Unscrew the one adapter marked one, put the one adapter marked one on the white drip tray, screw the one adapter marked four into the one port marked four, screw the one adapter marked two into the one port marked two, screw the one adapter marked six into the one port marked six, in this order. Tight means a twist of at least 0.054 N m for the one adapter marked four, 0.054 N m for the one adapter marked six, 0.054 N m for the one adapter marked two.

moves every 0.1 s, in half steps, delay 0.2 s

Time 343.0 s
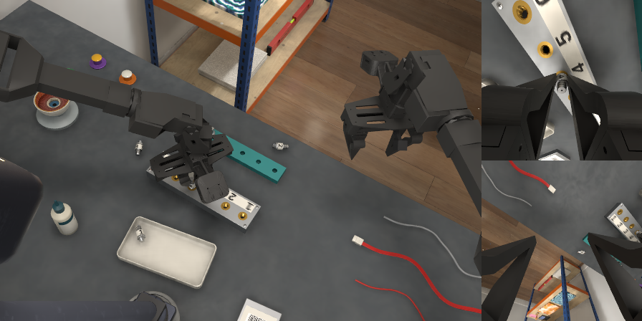C557 R566672365498600502403499477066 L489714371498600494587505548014

L508492502499624488500
L508494502501626488504
L508492502501626488500
L508492502501626488500
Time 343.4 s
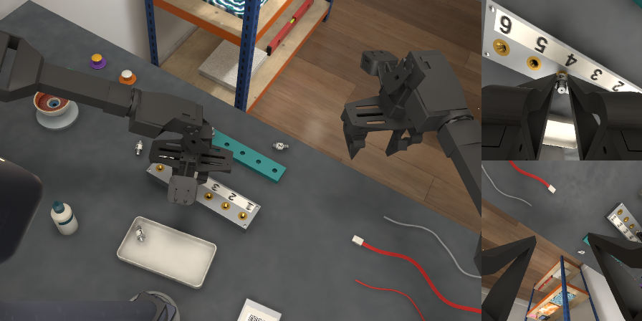C557 R566672365498600502403499477066 L489714371498600494600502496014

L508490502501628488500
L508488502501628488500
L510488501501608490500
L510488501502568492500
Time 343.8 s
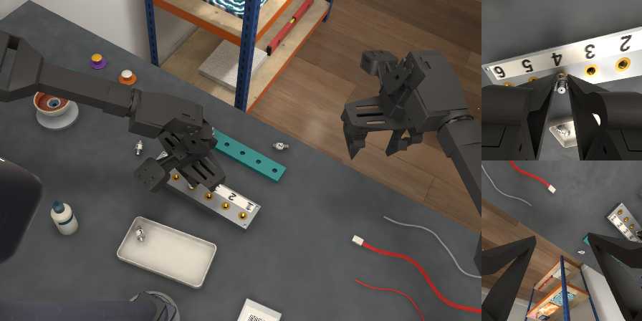C557 R566672365498600502403499477066 L489714371498600494567497426014

L510488501502532494500
hold
hold
L508488502502458498511
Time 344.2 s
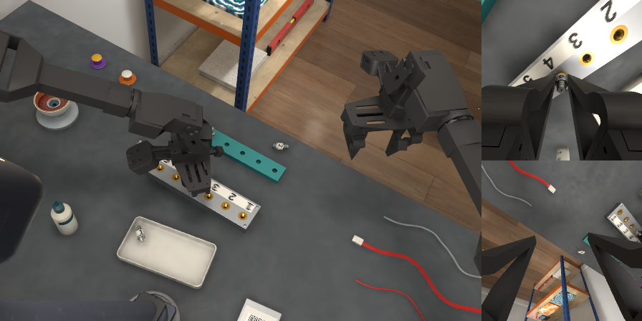C557 R566672365498600502403499477066 L489714371498600494535495407014

L508488502502412500500
L508488500502372504500
L508488498500358504500
L508488498500354504500
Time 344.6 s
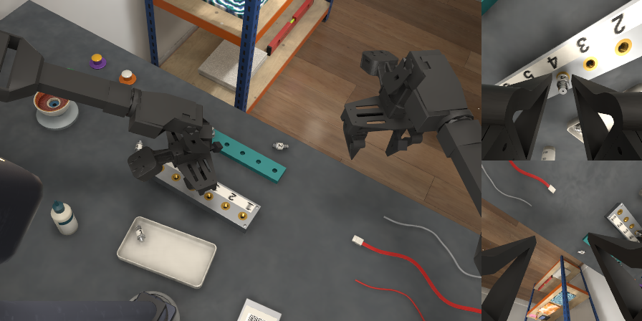C557 R566672365498600502403499477066 L489714372498600495559497419025

L508488498500354504500
L508488498500354504500
L508488498500354504500
L508488498500354504500
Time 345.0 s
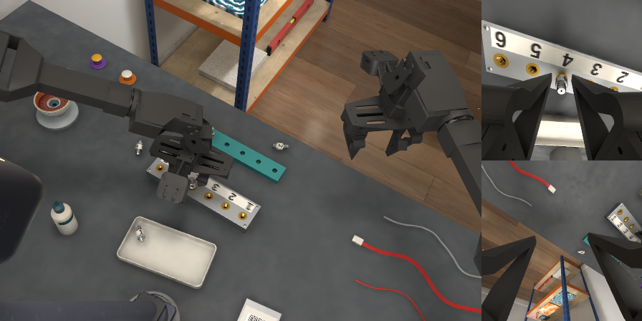C557 R566672365498600502403499477066 L489714371498600495597500478025

L508488500500354504500
L508490500500352504500
L506490500500352504500
L506490500500352504500
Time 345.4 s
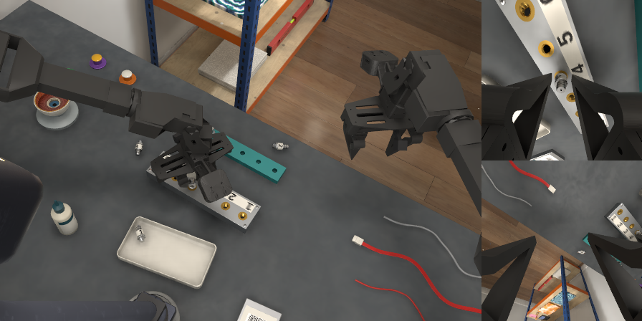C557 R566672365498600502403499477066 L489714371498600494577505564025

L506490500500354504500
L504490500500354506500
L504490500500354506500
L504488500500354506500
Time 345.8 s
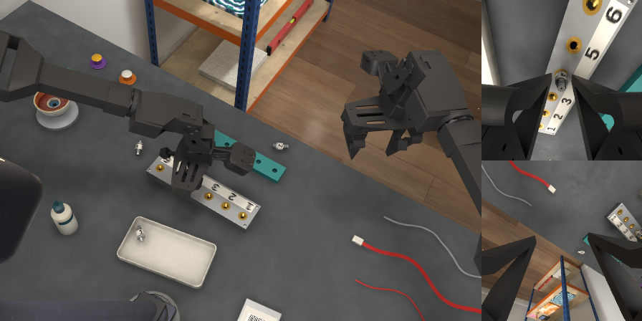C557 R566672365498600502403499477066 L490714371499600494504506600025

L502488500500352506500
L504488500500352506500
L504488500500354506497
L502488500500354504500
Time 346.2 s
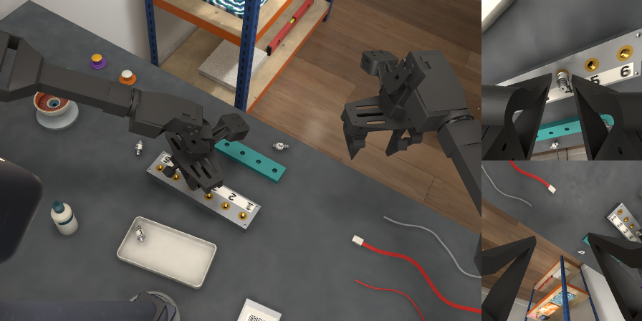C557 R566672365498600502403499477066 L490714371499600494437504578025

L502488500500354504500
L502488500502354504500
L504486500502354504500
L504486498502354506500
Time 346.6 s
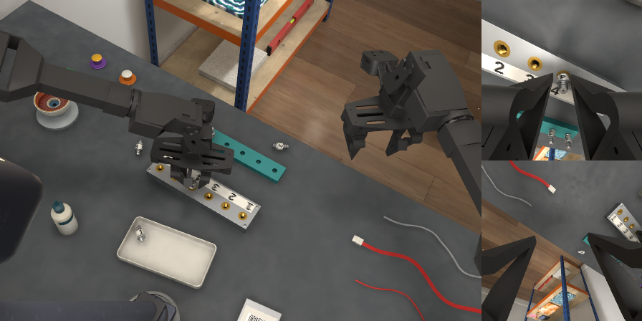C557 R566672365498600502403499477066 L490715371499600494400499496022

L504486498500354504500
L504486498500354504500
L504486498500360504488
L504486500500396502500
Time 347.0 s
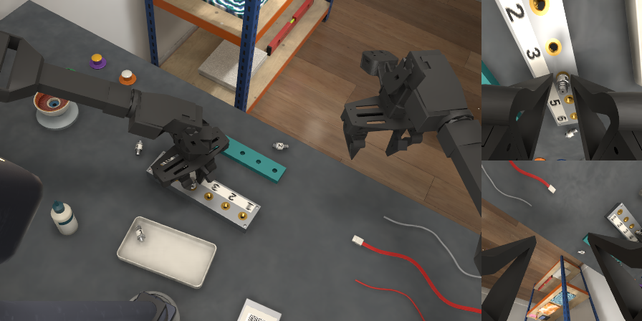C557 R566672365498600502403499477066 L489715371499600495428496431022

L504486500500446500500
L504486502502520496500
L504486502502582492500
L504486502501626490500
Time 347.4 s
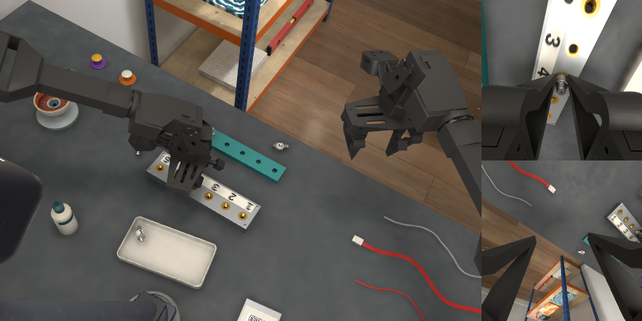C557 R566672365498600502403499477066 L489715371499600495482494402015

L504486502499644488490
L504486502499648488500
L506486504499648488500
L506486504499646488500
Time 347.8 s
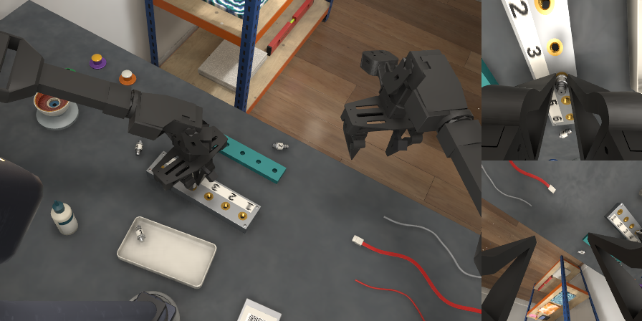C557 R566672365498600502403499477066 L489715371499600494426495433015

L506486504499648486500
L506486504499648486500
L506486504499648486500
L508486504499646486500
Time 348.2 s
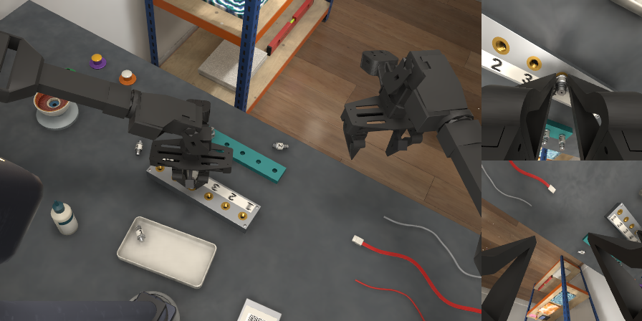C557 R566672365498600502403499477066 L489715371498600494400499510015

L508486504499648486500
L510486503499648486500
L510486501499648486500
L510486501499648486500
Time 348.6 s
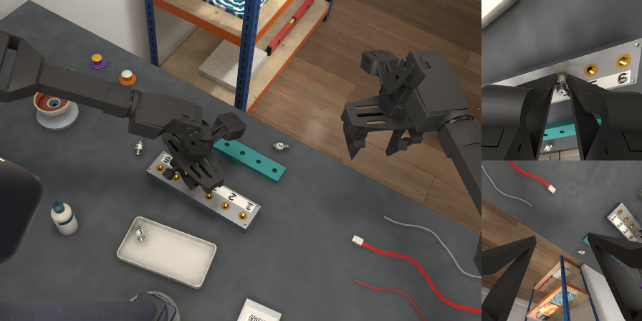C557 R566672365498600502403499477066 L489715371498600494440504580015

L510486499499648486500
L510486499499648486500
L510486499499648486500
L510486497499648486500
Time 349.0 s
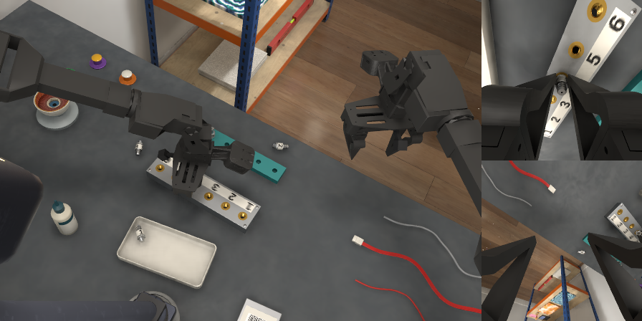C557 R566672365498600502403499477066 L489715371498600494519506598015

L510484497499648486500
L510486497499650488500
L510486495499650488500
L510486497499650488500
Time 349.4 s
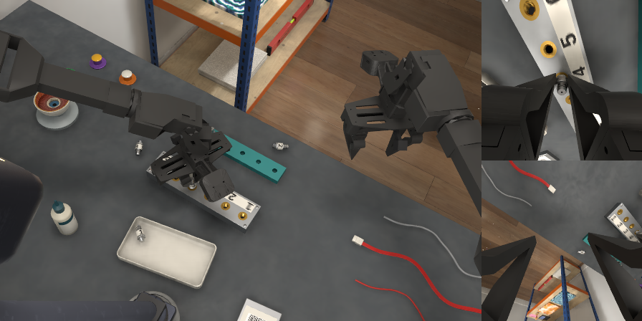C557 R566672365498600502403499477066 L489715371498600494585504552015

L508486498499648488500
L508488498499648488500
L506488498499648488500
L506488498499650488500
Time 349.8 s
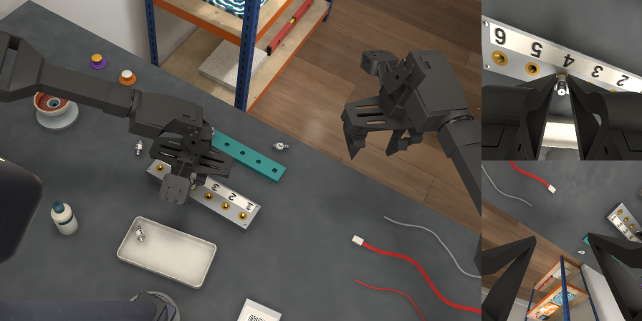C557 R566672365498600502403499477066 L489715372498600495596500472015

L504488498499642490500
L504488498500604492500
L504488498500558494500
hold
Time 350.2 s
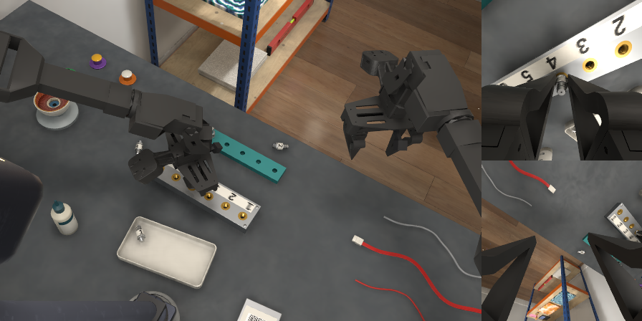C557 R566672365498600502403499477066 L489715371499600495553496416015

hold
L504488500500456500511
L504486500500410502500
L504486500500370504500
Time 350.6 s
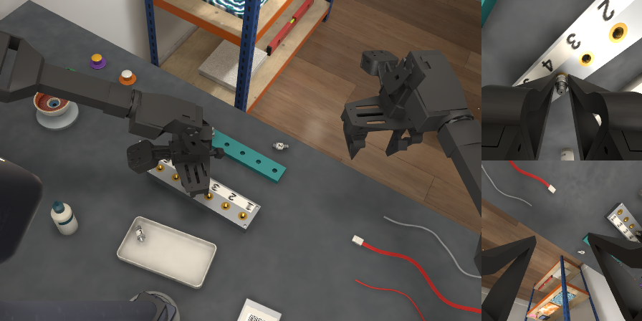C557 R566672365498600502403499477066 L489715371499600495531495405015

L504486500500356506500
L504486500500352506500
L504484502500352506500
L506484502500352506500
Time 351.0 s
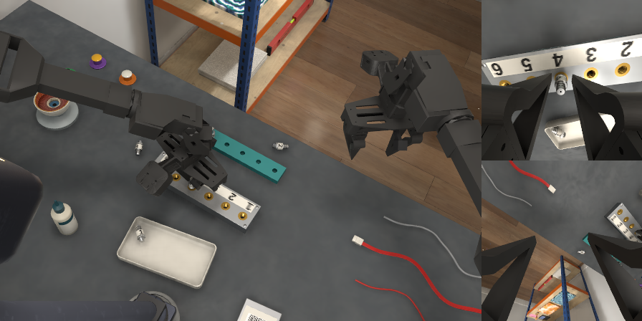C557 R566672365498600502403499477066 L489715371499600494584498446026

L508486502500352504500
L508486502502352504500
L508486504502352504500
L508486504502352504500
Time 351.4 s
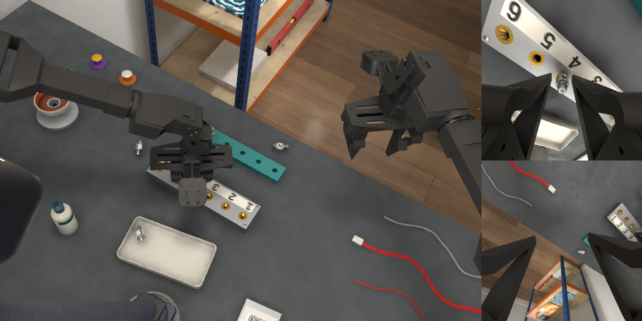C557 R566672365498600502403499477066 L489715371498600494597503525026

L508486502500352504500
L508486502500352504500
L508486502500352504500
L508488504502350504500
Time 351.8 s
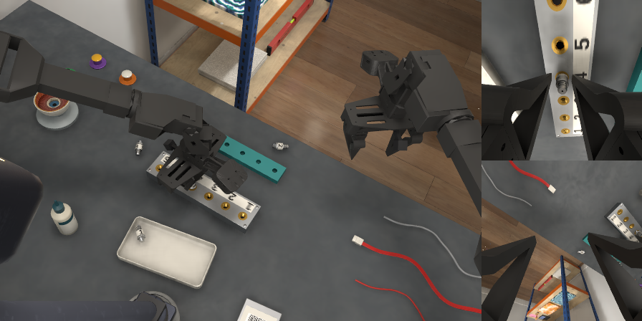C557 R566672365498600502403499477066 L489715371498600494546506588026

L508488504502350504500
L506488504502350504500
L506486502502352504500
L506488502502352504500
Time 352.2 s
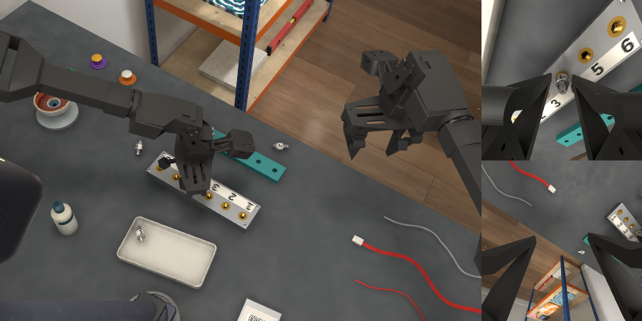C557 R566672365498600502403499477066 L489715371498600494465505594026

L504488502502352504496
L504488500502352504500
L504488500500354504500
L504486500500354504500
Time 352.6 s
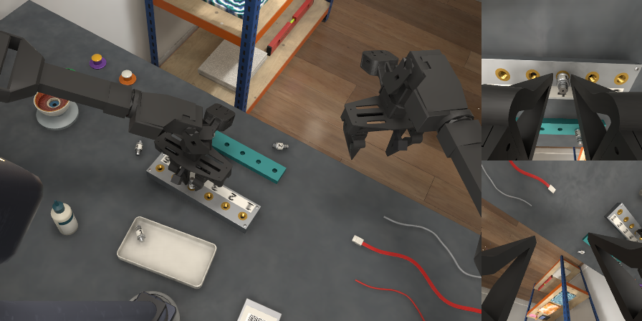C557 R566672365498600502403499477066 L489715371499600494407501537022

L504486500500352504500
L502486500500352504500
L504486500502352506500
L502486500502352506500
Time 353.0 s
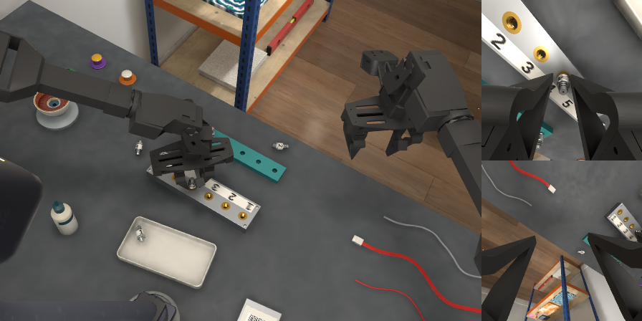C557 R566672365498600502403499477066 L490715371499600494410497457022

L504486498502360504489
L504486498500396502500
L504484498500448498500
L504484500500522494500
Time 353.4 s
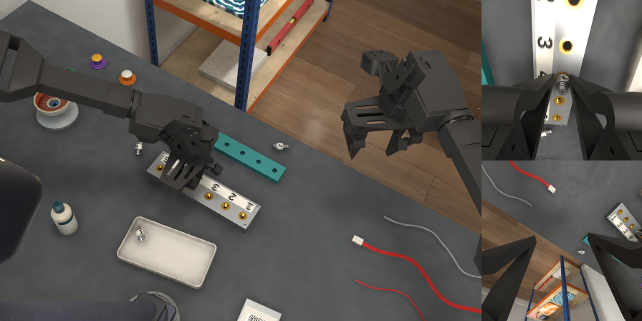C557 R566672365498600502403499477066 L489715371499600495470495405016

L504484500500582492500
L504484500499624490500
L504484500499640488490
L504484500499646488500
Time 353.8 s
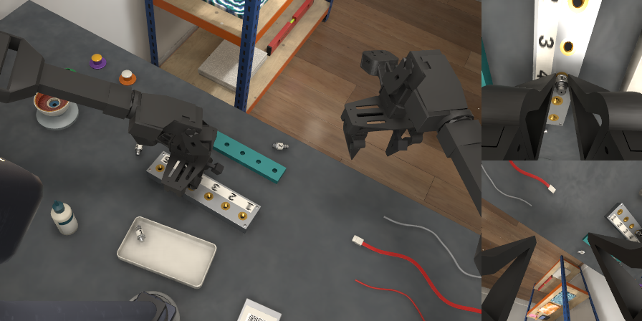C557 R566672365498600502403499477066 L489715371499600495459495409015

L506484502499648488500
L506484502499650486500
L506484502499648486500
L506484502499648486500
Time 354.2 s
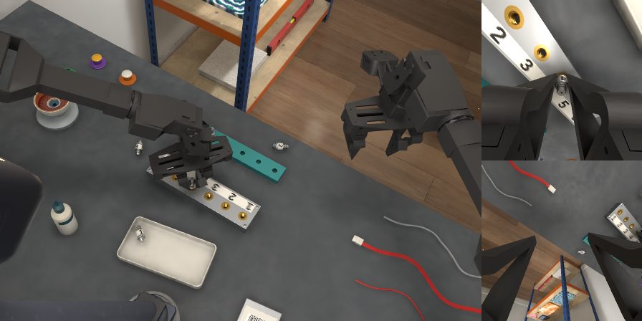C557 R566672365498600502403499477066 L489715371498600495405497468015

L506484502499648486500
L506484502499648486500
L506484502499648486500
L506484502499646486500
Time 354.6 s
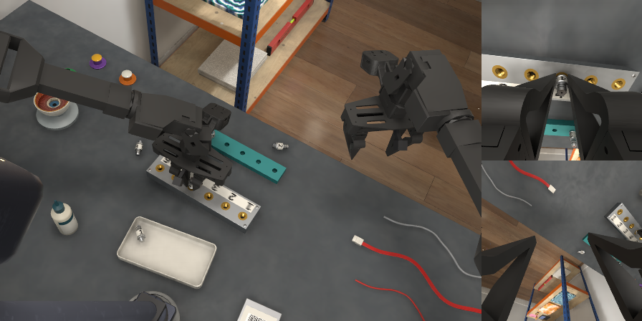C557 R566672365498600502403499477066 L489715371498600494408501540015

L506484502499646486500
L506484502499648486500
L506484502499648486500
L506484500499648486500
